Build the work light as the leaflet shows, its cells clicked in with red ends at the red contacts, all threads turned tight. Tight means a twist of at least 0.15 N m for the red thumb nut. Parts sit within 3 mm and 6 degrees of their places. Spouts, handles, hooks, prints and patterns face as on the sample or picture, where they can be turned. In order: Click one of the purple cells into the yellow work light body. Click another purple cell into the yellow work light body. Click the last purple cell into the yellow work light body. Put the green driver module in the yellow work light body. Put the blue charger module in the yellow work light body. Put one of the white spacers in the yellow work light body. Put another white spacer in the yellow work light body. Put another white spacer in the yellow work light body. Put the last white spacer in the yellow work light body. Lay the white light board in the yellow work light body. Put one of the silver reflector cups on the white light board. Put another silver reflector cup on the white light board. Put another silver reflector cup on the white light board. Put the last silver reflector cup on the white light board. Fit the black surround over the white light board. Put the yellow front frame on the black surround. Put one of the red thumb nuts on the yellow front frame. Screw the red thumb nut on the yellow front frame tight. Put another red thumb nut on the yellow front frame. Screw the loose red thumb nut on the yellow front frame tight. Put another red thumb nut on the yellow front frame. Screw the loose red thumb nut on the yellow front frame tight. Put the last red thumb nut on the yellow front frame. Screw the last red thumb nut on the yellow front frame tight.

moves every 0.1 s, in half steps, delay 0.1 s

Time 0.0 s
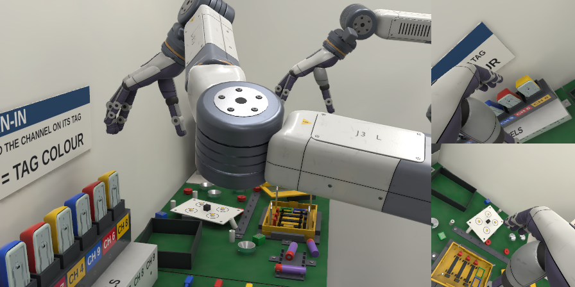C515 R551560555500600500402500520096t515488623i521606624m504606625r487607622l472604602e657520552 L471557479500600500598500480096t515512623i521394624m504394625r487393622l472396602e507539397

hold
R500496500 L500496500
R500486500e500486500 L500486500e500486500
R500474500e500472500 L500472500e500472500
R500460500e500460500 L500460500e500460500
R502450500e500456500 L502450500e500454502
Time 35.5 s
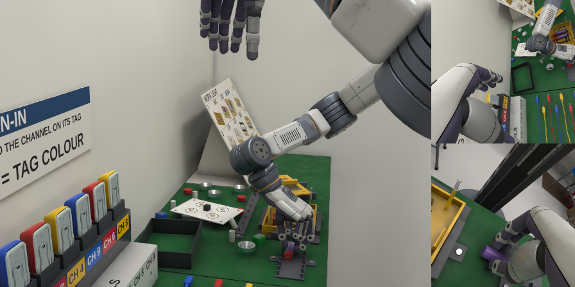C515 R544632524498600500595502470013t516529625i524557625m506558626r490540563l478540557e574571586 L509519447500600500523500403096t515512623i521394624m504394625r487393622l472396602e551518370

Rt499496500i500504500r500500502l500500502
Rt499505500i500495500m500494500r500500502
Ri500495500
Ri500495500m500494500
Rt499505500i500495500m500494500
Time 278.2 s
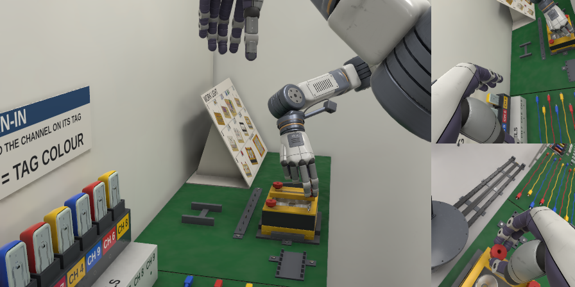C515 R555608547521598500496500400017t516531624i524564625m506562625r490543556l478542551e603546624 L509519447500600500523500403096t515512623i521394624m504394625r487393622l472396602e551518370

R498522500
R498526500
R500524500t499508498m500497499
R500520500
R500518500
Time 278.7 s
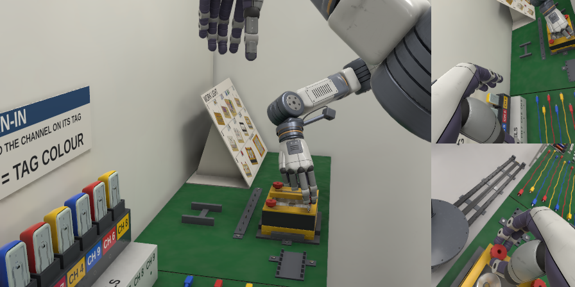C515 R555613547521598499496500400017t516531624i524564625m506562625r490543556l478542551e603548623 L509519447500600500523500403096t515512623i521394624m504394625r487393622l472396602e551518370

R500516500
R500516500
R500510500
hold
hold
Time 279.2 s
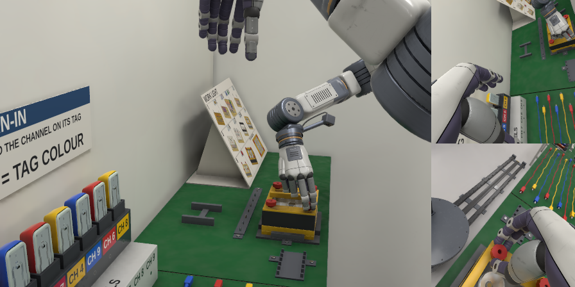C515 R555616547521598499496500400017t515531624i524563625m507563625r490543556l478542551e602550623 L509519447500600500523500403096t515512623i521394624m504394625r487393622l472396602e551518370

Rt501506499i500497499m500497499
Rt500502500i500499500m500499500
Rt500499500i500501500m500501500
R500502502t500497500i500503500m500503500
Rt500495500i500505500m500505500
Rt500492500i500508500m500509500r500498503l501498502
Rt500494500i500505500r501497504l500499503
Rm500504500r500499505l501498506
Rr500499503
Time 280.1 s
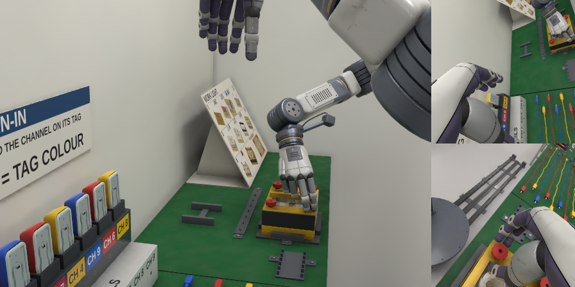C515 R555616547521598500496500400034t515523625i524571625m507571625r490541558l478540553e603550623 L509519447500600500523500403096t515512623i521394624m504394625r487393622l472396602e551518370

Rr500500502l500500502
Rr500500502l500500502
Rr500500502
Rr500500502l501499502
Rr500500502
Rr500500502
Rr500500502l500500501
R500500498500492502500
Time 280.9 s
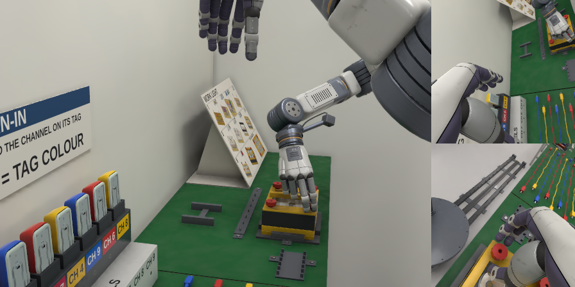C515 R555616547521598500496500400035t515522625i524571625m507572625r490540565l479539559e603550623 L509519447500600500523500403096t515512623i521394624m504394625r487393622l472396602e551518370

R502500498499478504500
R502500498499460506500e470502489
R502500498499444508500
R502500498498434509500
R502500498496432509500
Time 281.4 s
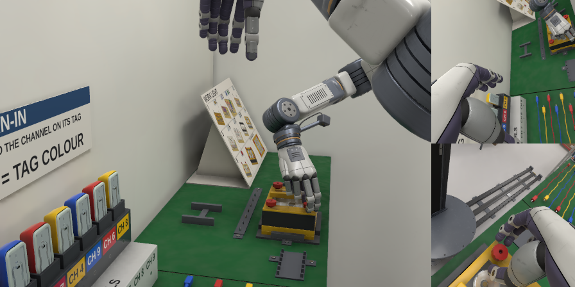C515 R555616547516599504521500402035t515522625i524571625m507572625r490540566l479539560e597551621 L509519447500600500523500403096t515512623i521394624m504394625r487393622l472396602e551518370

R502500500496432509500
R502500500496434509500
R504500499493432507500
R502500500493432505500
R502502500493434505500e459498475
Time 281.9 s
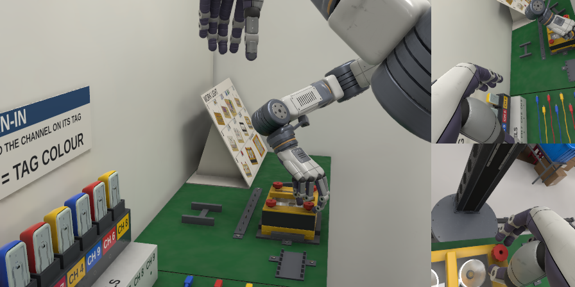C515 R555616547505600505572500431035t515522625i524571625m507572625r490540566l479539560e587553615 L509519447500600500523500403096t515512623i521394624m504394625r487393622l472396602e551518370

R500500500492434503500
R502500500492444503500
R500500500494458501500
R502502500496474501500
R500500500498488500500
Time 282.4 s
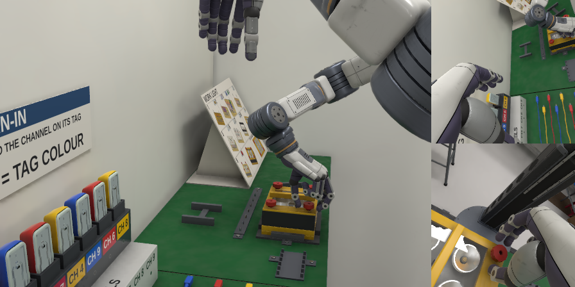C515 R555616547500600500597500474035t515522625i524571625m507572625r490540566l479539560e580553610 L509519447500600500523500403096t515512623i521394624m504394625r487393622l472396602e551518370

hold
hold
hold
R502500500
R508500499
R512500498
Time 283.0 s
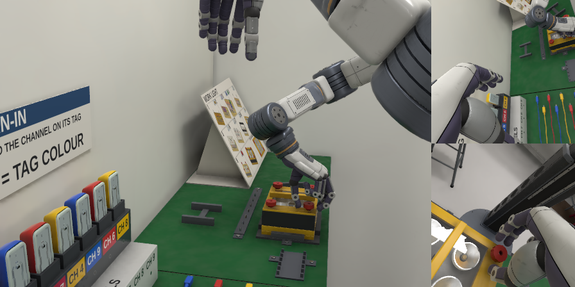C515 R556616547500600500598500480035t515522625i524571625m507572625r490540566l479539560e579553609 L509519447500600500523500403096t515512623i521394624m504394625r487393622l472396602e551518370

R512500498
R512500500
R513500504
R513500506
R513500506t501503499
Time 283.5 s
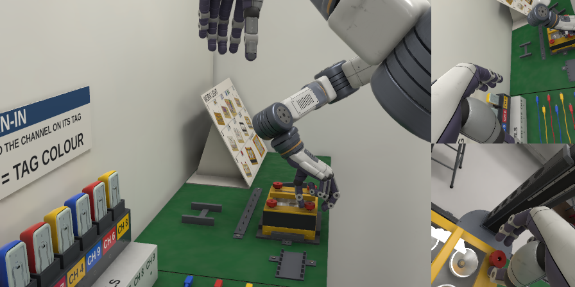C515 R559616547500600500598500480038t514519625i524571625m507572625r490540566l479539560e581553610 L509519447500600500523500403096t515512623i521394624m504394625r487393622l472396602e551518370

R513500506t502505499
R515500505t502507499
R515500505t503510499
R517500505t502512499
R516500501t500513498
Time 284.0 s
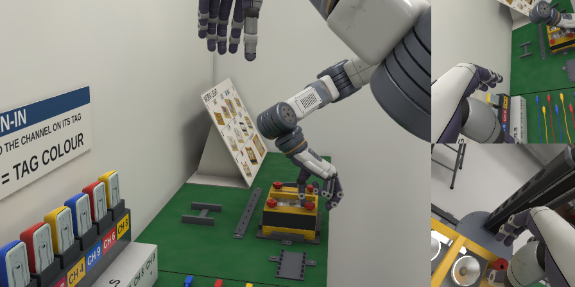C515 R561616548500600500598500479041t517516625i524571625m507572625r490540566l479539560e583552612 L508519447500600500523500403096t515512623i521394624m504394625r487393622l472396602e551518370

R515500495t498512498
R513500492t497510498
R513498492t496507499
R510500490t494503500
R506500487t494500500
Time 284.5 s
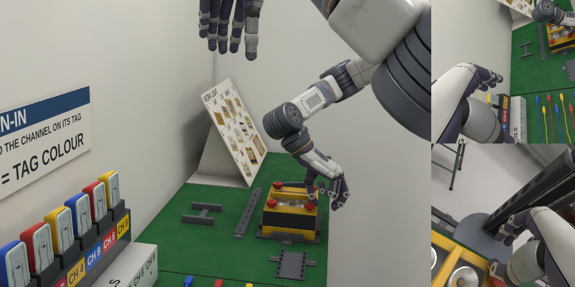C515 R565616548500600500598500479028t518529623i524571625m507572625r490540566l479539560e585552613 L509519447500600500523500403096t515512623i521394624m504394625r487393622l472396602e551518370

R503500485t495497501
R503500485t495495501
R500500488t496493501
R494502489t496492501
R492502487t497492501
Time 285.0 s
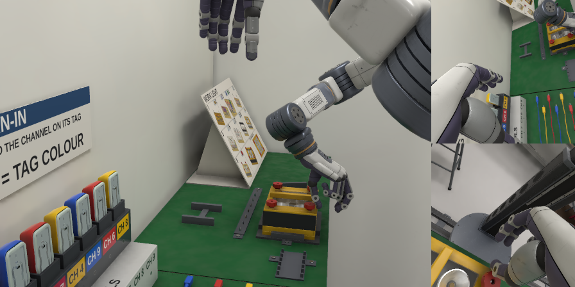C515 R566616545500600500598500479029t514528624i524571625m507572625r490540566l479539560e584553612 L509519447500600500523500403096t515512623i521394624m504394625r487393622l472396602e551518370

R490500488t498492501
R488500492t499491501
R485502497t499490501
R484502499t500490501
R482502501t502489501
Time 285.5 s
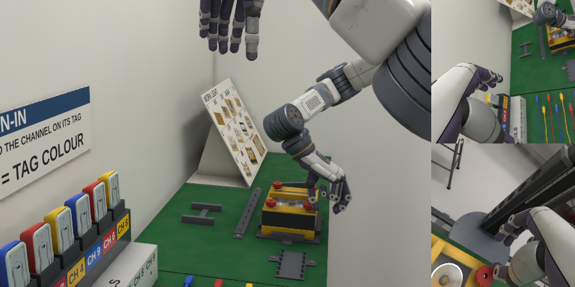C515 R564616542500600499598500480031t511526624i524571625m507572625r490540566l479539560e582554610 L509519446500600500523500403096t515512623i521394624m504394625r487393622l472396602e551518370

R483502505t503489501
R483500509t505491501
R486500511
R488500512t507496500
R492500514t507500500
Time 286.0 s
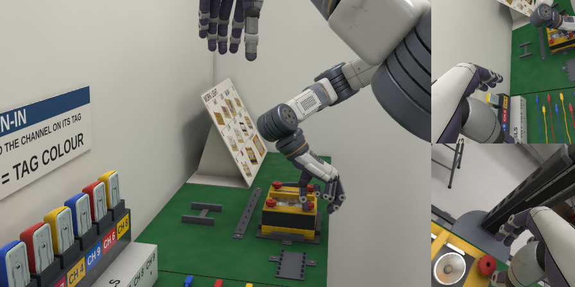C515 R561616543500600499598500480042t512515625i524571625m507572625r490540566l479539560e580554609 L509519446500600500523500403096t515512623i521394624m504394625r487393622l472396602e551518370

R497500515t506502500
R499500516t506505500
R501500516t505507500
R505500513t505508500
R508500513t504509500
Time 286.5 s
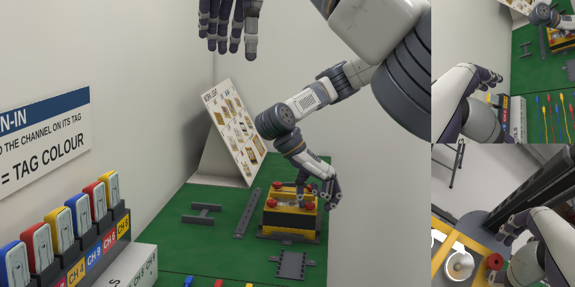C515 R560616546500600499598500480042t516515625i524571625m507572625r490540566l479539560e581553611 L509519447500600500523500403096t515512623i521394624m504394625r487393622l472396602e551518370

R512502510t503510499
R514502508t502512499
R515500503t500512498
R516500501t498512498
R516500497t496510498
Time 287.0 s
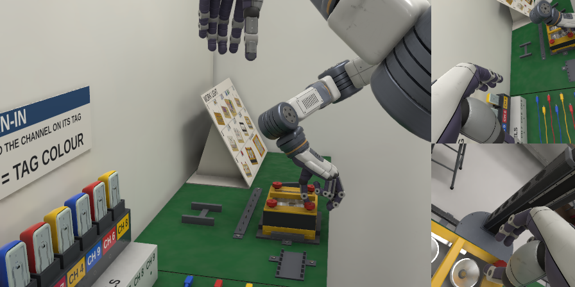C515 R562616548500600500598500479037t521520625i524571625m507572625r490540566l479539560e583553612 L509519447500600500523500403096t515512623i521394624m504394625r487393622l472396602e551518370

R513500495t495508499
R511500492t494504500
R508500490
R508500488t494499500
R506500487t494496500
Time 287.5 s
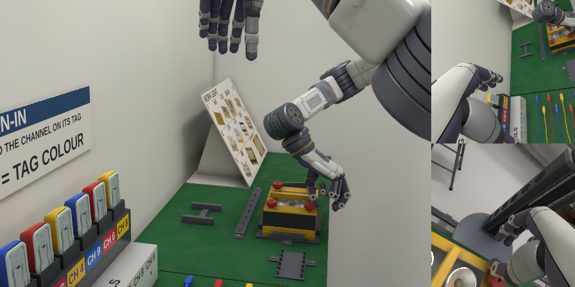C515 R565616547500600500598500479027t517530624i524571625m507572625r490540566l479539560e585553613 L509519447500600500523500403096t515512623i521394624m504394625r487393622l472396602e551518370

R501500486t495495500
R497500484t496493501
R495500487t496492501
R492502489t497491501e486498492
R488502492t498492501
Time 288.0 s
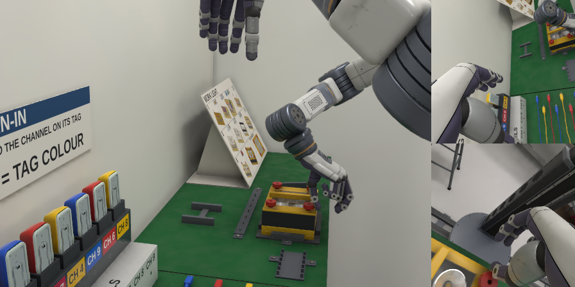C515 R566616544500600500598500480031t513526624i524571625m507572625r490540566l479539560e583554611 L509519447500600500523500403096t515512623i521394624m504394625r487393622l472396602e551518370

R484502493t499491501
R485500495t500490501
R484500499t501490501
R483502505t503490501
R483502507
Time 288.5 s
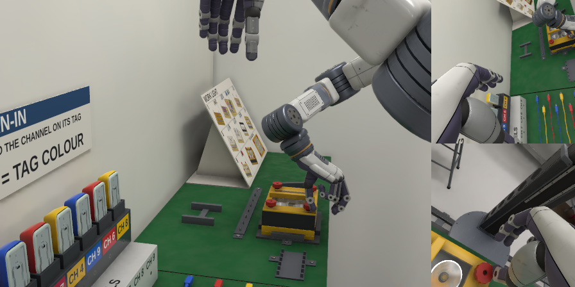C515 R563616542500600499598500480035t511522624i524571625m507572625r490540566l479539560e581554610 L509519446500600500523500403096t515512623i521394624m504394625r487393622l472396602e551518370

R485500509t505493501
R488500510t506495501
R490502514t507497501
R493502516t507500500
R495500517t506503500
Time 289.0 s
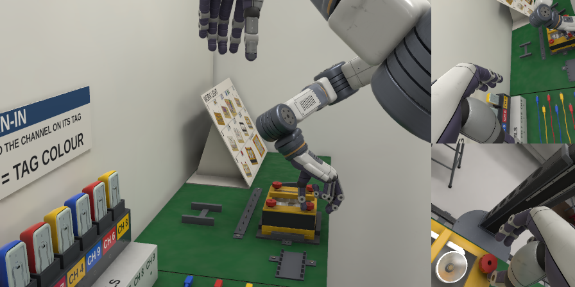C515 R560616544500600499598500480042t513515625i524571625m507572625r490540566l479539560e580554609 L509519447500600500523500403096t515512623i521394624m504394625r487393622l472396602e551518370

R501500516t506505500
R505502515t505507500
R506502513t504507499
R508500513t504509499
R512500508t503510499
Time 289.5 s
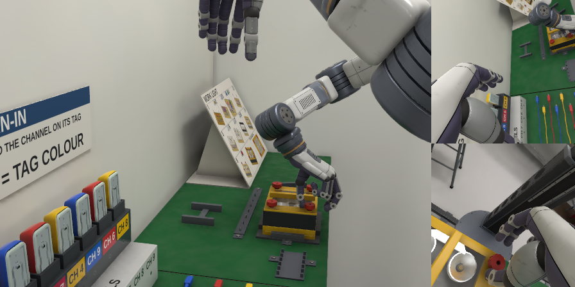C515 R560616547500600499598500480042t517515625i524571625m507572625r490540566l479539560e581553611 L508519447500600500523500403096t515512623i521394624m504394625r487393622l472396602e551518370

R515500505t501511499
R517500503t499512499
R516500501t498512498
R515500495t496512498
R513500494t495508498
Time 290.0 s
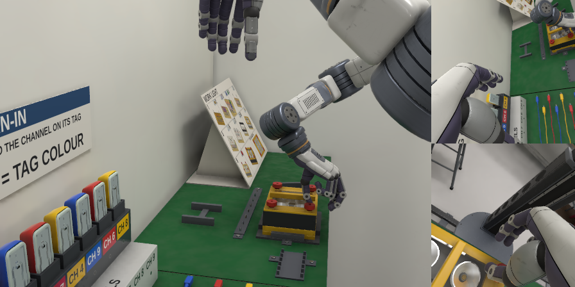C515 R563617549500600500598500479034t520523624i524571625m507572625r490540566l479539560e584552613 L509519447500600500523500403096t515512623i521394624m504394625r487393622l472396602e551518370

R513500492t494504499
R510500490t494501500
R506500489t494498500
R502500487t495496501
R501500486t495495501
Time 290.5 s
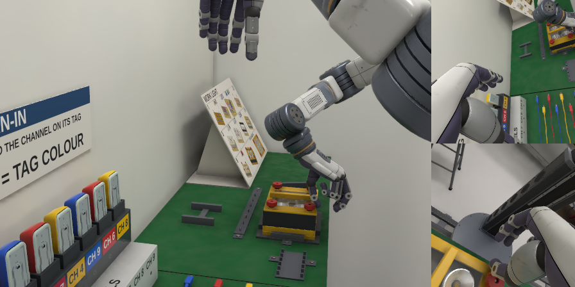C515 R565616547500600500598500479028t516529623i524571625m507572625r490540566l479539560e584553613 L509519447500600500523500403096t515512623i521394624m504394625r487393622l472396602e551518370

R499502486t496493501
R495502487t496493501
R490502490t497492501
R488500492t498491501
R487500494t499491501
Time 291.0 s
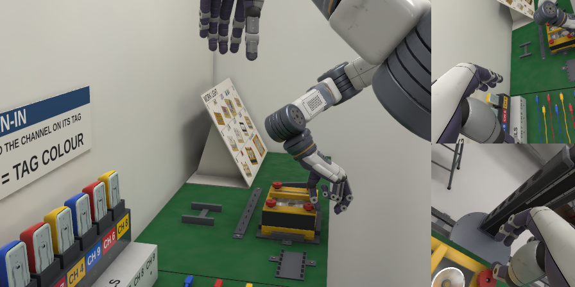C515 R565616543500600499598500480030t512527624i524571625m507572625r490540566l479539560e583554611 L509519447500600500523500403096t515512623i521394624m504394625r487393622l472396602e551518370

R485502497t500490501
R484502501t502490501
R483502505
R483500507t504491501
R485500509t505493501
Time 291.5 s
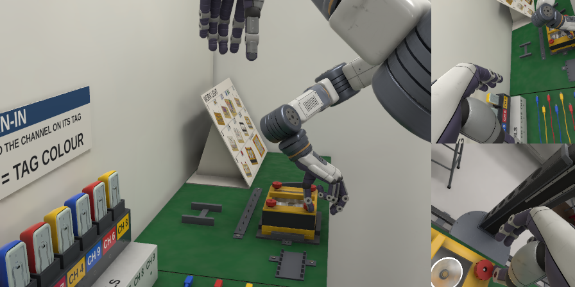C515 R562617542500600499598500480036t511521624i524571625m507572625r490540566l479539560e581554609 L509519446500600500523500403096t515512623i521394624m504394625r487393622l472396602e551518370

R488500512t506495501
R490502514t507498501
R493502516t507501500
R497500515t507503500
R501500516t507505500
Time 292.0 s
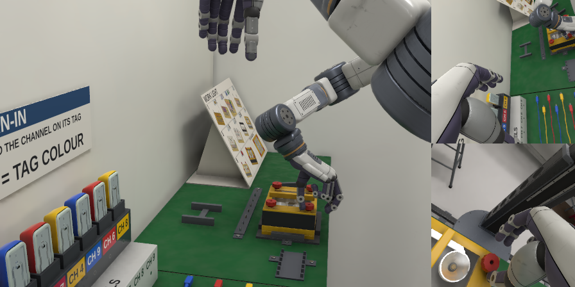C515 R560617545500600499598500480043t513514625i524571625m507572625r490540566l479539560e580554610 L509519447500600500523500403096t515512623i521394624m504394625r487393622l472396602e551518370

R503500516t506507500
R505502513t504508500
Rt503509499
Rt503510499
R502500502t502511499
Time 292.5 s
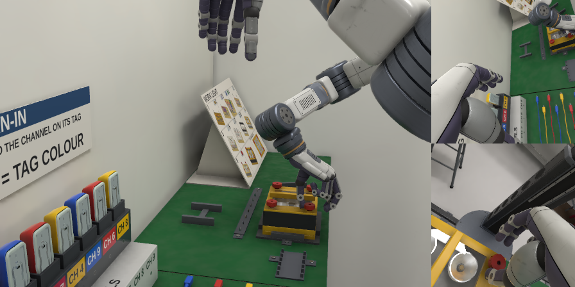C515 R560617547500600499598500480041t517516625i524571625m507572625r490540566l479539560e582553611 L508519447500600500523500403096t515512623i521394624m504394625r487393622l472396602e551518370

Rt502511499
R504500501t502512498
R509500504t502512498
R513500506t501513498
R518500507
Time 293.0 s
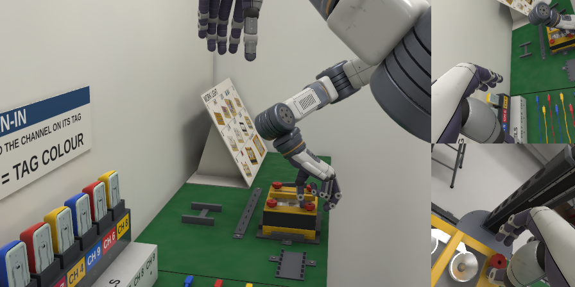C515 R560617547500600499598500480040t516517625i524571625m507572625r490540566l479539560e582553611 L508519447500600500523500403096t515512623i521394624m504394625r487393622l472396602e551518370

R519500505t501515498
R521500502t502516497
R522500498t502518497
R524500496t502519496
R523502494t502520496
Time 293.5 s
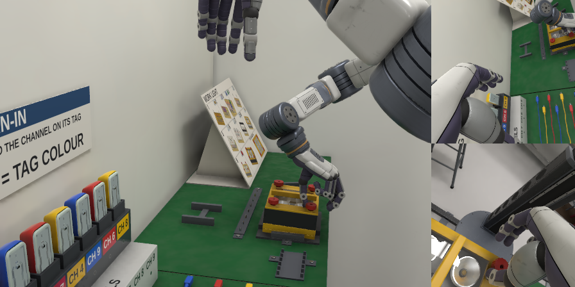C515 R562616548499600500598501479041t516516625i524571625m507572625r490540566l479539560e584553613 L508519447500600500523500403096t515512623i521394624m504394625r487393622l472396602e551518370

R521504492t501521496
R518504488t501522496
R518506487
R516506485t499523495
R500500502500500500500t497523495
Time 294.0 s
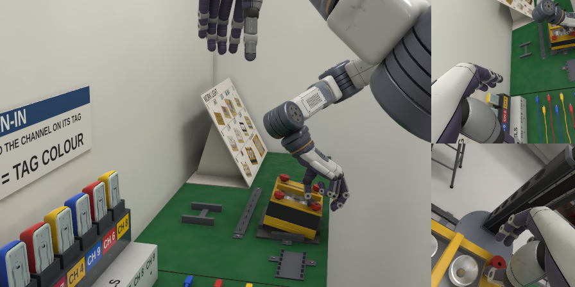C515 R564616547498600500598502479039t519518625i524571625m507572625r490540566l479539560e584553613 L508519447500600500523500403096t515512623i521394624m504394625r487393622l472396602e551518370

Rt496523495
Rt496518496
Rt497514496
Rt497512497
Rt497511497
Rt497510498
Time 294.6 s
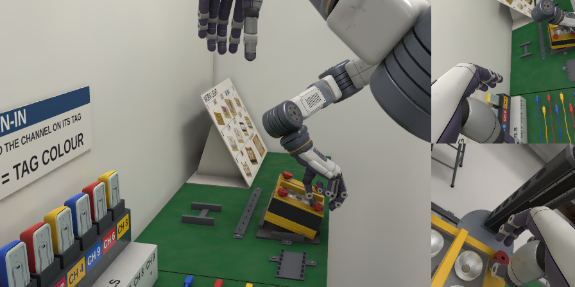C515 R563616547498600500598502479029t516528624i524571625m507572625r490540566l479539560e584553613 L508519447500600500523500403096t515512623i521394624m504394625r487393622l472396602e551518370

R512502498t497509498
R525504505t497508498
R527506513t497508498
R506508521499498496500t498509498
R479508518499498494500t501509498
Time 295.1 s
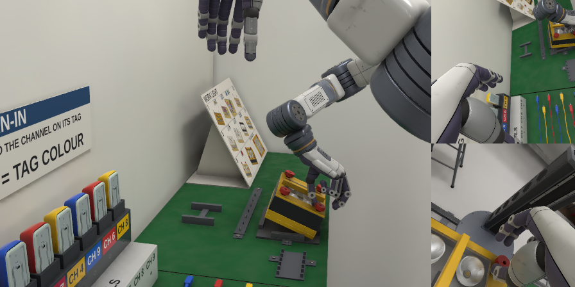C515 R565616549497600500598503479033t510524624i524571625m507572625r490540566l479539560e586552614 L508519447500600500523500403096t515512623i521394624m504394625r487393622l472396602e551518370

R460508503499498494500t505508498
R461504485t506508499
R471500475500498498500t504506499
R481498475500498498500t501500500
Rt499496501
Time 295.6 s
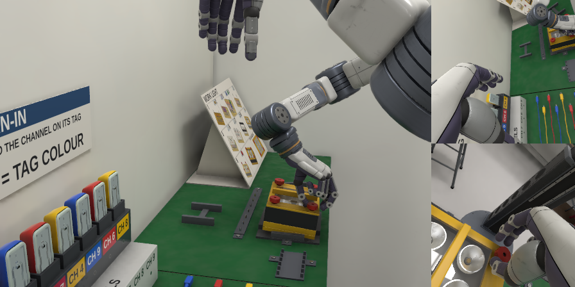C515 R557617548500600500598499480027t518530623i524571625m507572625r490540566l479539560e581553611 L509519447500600500523500403096t515512623i521394624m504394625r487393622l472396602e551518370

Rt496498500
Rt493497500
Rt492496500
Rt494498500i500496500m500497500
R498500498500500502500t499498501i500495500m500496500
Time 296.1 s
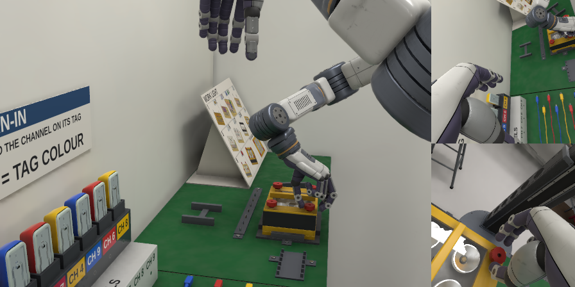C515 R557616546501600499598499481032t514525624i524571625m507572625r490540566l479539560e580554609 L509519447500600500523500403096t515512623i521394624m504394625r487393622l472396602e551518370

R496500499t501498501i500495500m500496500
R496500499500500502500i500495500m500496500
Ri500495500m500496500
R500500500t501500500i500495500m500496500
Ri500494500m500496500
